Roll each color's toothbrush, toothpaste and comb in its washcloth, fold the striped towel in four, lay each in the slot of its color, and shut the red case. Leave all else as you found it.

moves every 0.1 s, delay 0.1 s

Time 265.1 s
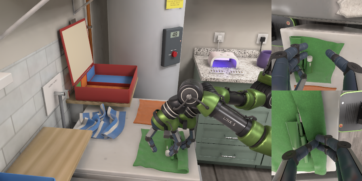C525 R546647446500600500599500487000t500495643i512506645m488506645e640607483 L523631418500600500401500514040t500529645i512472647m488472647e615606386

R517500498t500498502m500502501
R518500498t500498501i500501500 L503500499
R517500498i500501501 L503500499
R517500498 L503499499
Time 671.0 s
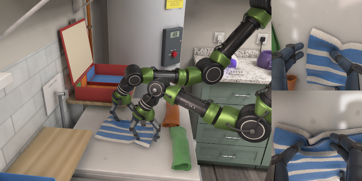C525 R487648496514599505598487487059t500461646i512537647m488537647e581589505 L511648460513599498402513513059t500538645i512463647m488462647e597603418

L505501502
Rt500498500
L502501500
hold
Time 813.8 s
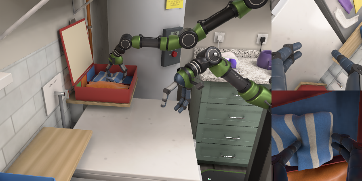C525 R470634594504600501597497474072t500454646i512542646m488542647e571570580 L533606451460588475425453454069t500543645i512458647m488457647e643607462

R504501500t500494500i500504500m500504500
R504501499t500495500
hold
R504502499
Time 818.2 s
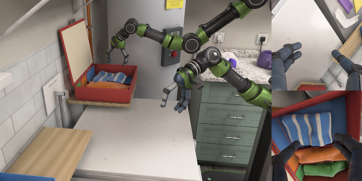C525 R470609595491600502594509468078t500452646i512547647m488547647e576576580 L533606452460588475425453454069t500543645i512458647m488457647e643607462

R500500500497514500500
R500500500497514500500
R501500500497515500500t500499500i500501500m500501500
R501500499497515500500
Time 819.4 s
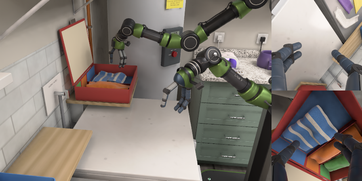C525 R470611595488599495564504423079t500451646i512547647m488547647e573572578 L533606451460588475425453454069t500543645i512458647m488457647e643607462

R501502500498516501500
R502502500498517502500
R502504500498518502500
R502505499498518502500
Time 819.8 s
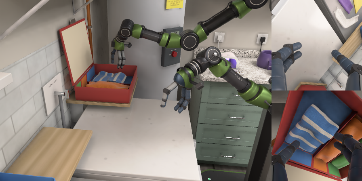C525 R470612595485599496547503412079t500451646i512547647m488547647e572571577 L533606451460588475425453454069t500543645i512458647m488457647e643607462

R502505499498519502500
R502506499498518502500
R502506499498518502500
R502507499499517502500
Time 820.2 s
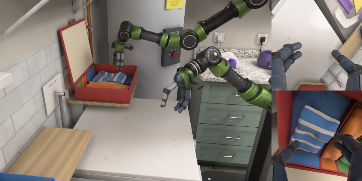C525 R470615594482598497526501403079t500451646i512547647m488547647e571570576 L533606451460588475425453454069t500543645i512458647m488457647e643607462

R502507499499517502500
R503508500499516502500
R503508500499514501500
R502508500500512501500
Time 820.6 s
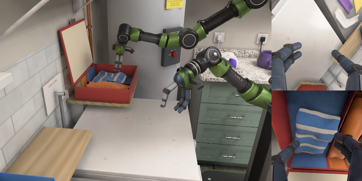C525 R470618594479598499506500400079t500451646i512547647m488547647e570568575 L533606451460588475425453454069t500543645i512458647m488457647e643607462

R502508499500510501500
R502510499500509501500
R502511499500508500500
R502513500500507500500
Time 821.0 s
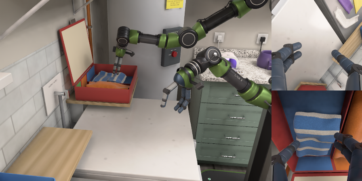C525 R471622594479598502495501400079t500451646i512547647m488547647e568566574 L533606451460588475425453454069t500543645i512458647m488457647e643607462

R502513500500505500500
R502514500500504500500
R502513500500503500500
R502512500
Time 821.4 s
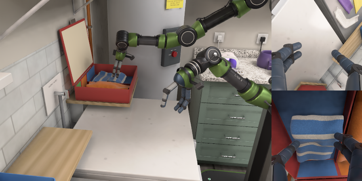C525 R471627594479598503489501401079t500451646i512547647m488547647e567564574 L533606451460588475425453454069t500543645i512458647m488457647e643607462

R502511500
R501510500
R501509500
R501508500
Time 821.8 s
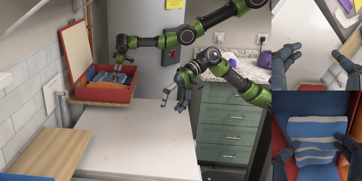C525 R471631594479598503488501401079t500451646i512547647m488547647e566562574 L533606451460588475425453454069t500543645i512458647m488457647e643607462

R502507500
R502505501
R502504501
Rt500500499
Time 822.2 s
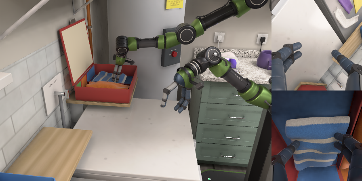C525 R470633594479598503488501401079t500451646i512547646m488547647e565561574 L533606451460588475425453454069t500543645i512458647m488457647e643607462

R502502500
hold
Rt500499500m500501500
hold
hold
Ri500501500
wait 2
R503496500i500501501
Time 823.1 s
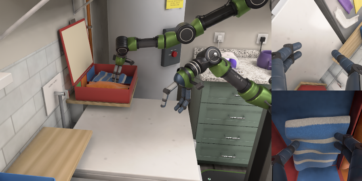C525 R470633594479598503488500401079t500451645i512547646m488547647e565561574 L533606451460588475425453454069t500543645i512458647m488457647e643607462

R503492500
R503488500m500501500
R503485500499500500500
R503483500
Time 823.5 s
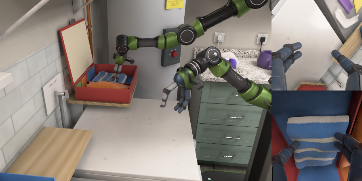C525 R471630594479598503488500401080t500451645i512548647m488548647e566563574 L533606451460588475425453454069t500543645i512458647m488457647e643607462

R503482500
R502482500501499499500i500499499
R502481500501498499500t500501500m500499500
R501480499502495499500t500504500i500499500m500497500
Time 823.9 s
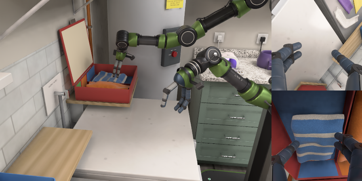C525 R471624594480598503489500401080t500451645i512547647m488548647e567565574 L533606451460588475425453454069t500543645i512458647m488457647e643607462

R501480498502492499500t500501500m500499500
R501479497504489498500t500504500i500496500m500497500
R502478496505487498500t500501500i500497500
R502477496506484497500t500504500m500497500
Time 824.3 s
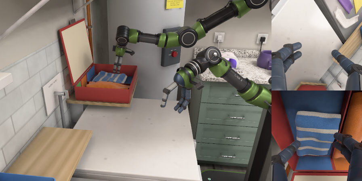C525 R471617593481598504501504400074t500454645i512545647m488545647e568566573 L533606451460588475425453454069t500543645i512458647m488457647e643607462

R502477496506482498500t500502500i500498500
R501476495507481498500t500504500i500497500m500498500
R501477495507481498500t500500501i500498500
R501483496505487499500t500499500
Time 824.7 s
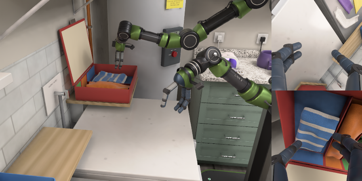C525 R471609591483598508523512404069t500457645i512543647m488543647e571570572 L533606451460588475425453454069t500543645i512458647m488457647e643607462

hold
hold
hold
R501500500500500500500
R501499500501499500500t500501500m500499500
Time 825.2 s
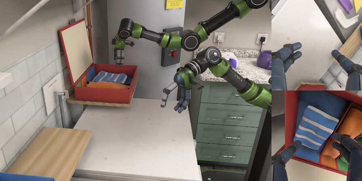C525 R471607591483598509529514405070t500456645i512543647m488543647e571570571 L533606451460588475425453454069t500543645i512458647m488457647e643607462

R501493497503494500500i500499500
R500487494505489501500i500499500
R499483492507486501500t500504500i500497500m500497500
R498483492508485501500t500502500
